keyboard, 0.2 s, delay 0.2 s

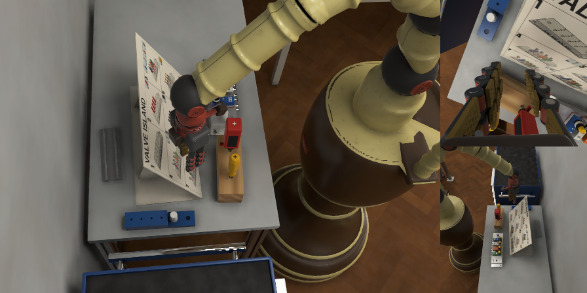R -6 1040 508, 0 100 0, -58 0 82, 32. Base. Camera 1280, 6 89 46, 100 -7 0

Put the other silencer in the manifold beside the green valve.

> a15 f21 s33 q14
